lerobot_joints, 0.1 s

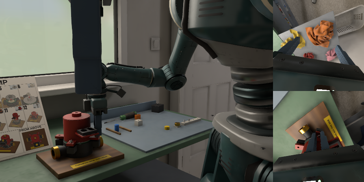R joints 0 40 -9 110 41 -100 8, 357 -338 98, 0 0 -100, -20 98 0, 13. L joints 102 72 -90 127 100 -97 56, 345 282 365, 0 0 -100, 0 100 0, 110. Torso joints 493. Base. Camera 333 563 393, -12 -98 -17, -99 12 0
{"right_j1.pos": 0.5, "right_j2.pos": 40.5, "right_j3.pos": -9.2, "right_j4.pos": 110.0, "right_j5.pos": 40.7, "right_j6.pos": -99.7, "right_j7.pos": 8.2, "right_grip.pos": 12, "left_j1.pos": 102.4, "left_j2.pos": 72.0, "left_j3.pos": -90.0, "left_j4.pos": 127.2, "left_j5.pos": 100.3, "left_j6.pos": -97.0, "left_j7.pos": 55.9, "left_grip.pos": 100, "t1.pos": 492.5, "forward.pos": 0.0, "left.pos": 0.0, "turn_left.pos": 0.0}

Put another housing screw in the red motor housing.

{"right_j1.pos": -5.0, "right_j2.pos": 43.7, "right_j3.pos": -5.0, "right_j4.pos": 113.8, "right_j5.pos": 43.4, "right_j6.pos": -98.9, "right_j7.pos": 6.7, "right_grip.pos": 12, "left_j1.pos": 102.5, "left_j2.pos": 72.0, "left_j3.pos": -90.0, "left_j4.pos": 127.3, "left_j5.pos": 100.3, "left_j6.pos": -97.1, "left_j7.pos": 56.0, "left_grip.pos": 100, "t1.pos": 492.6, "forward.pos": -0.1, "left.pos": -0.2, "turn_left.pos": 0.0}
